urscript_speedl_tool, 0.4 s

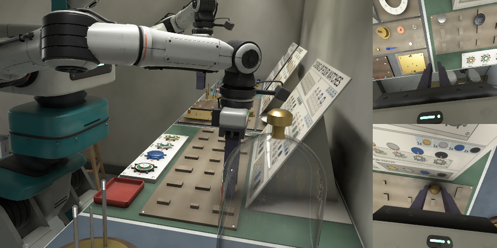R 103 311 670, 0 100 0, -23 0 -97, 45. L 56 189 1168, 0 100 0, -23 0 -97, 19. Base. Camera 332, 1 27 96, 100 -4 0

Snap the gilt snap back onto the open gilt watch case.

speedl(in_tool([0.000, 0.000, 0.000, 0.00, 0.00, 0.00]), a=5) # right
rq_move(210) # right
speedl(in_tool([0.000, 0.000, 0.000, 0.00, 0.00, 0.00]), a=5) # left
rq_move(217) # left
set_base([0.000, 0.000, 0.000])
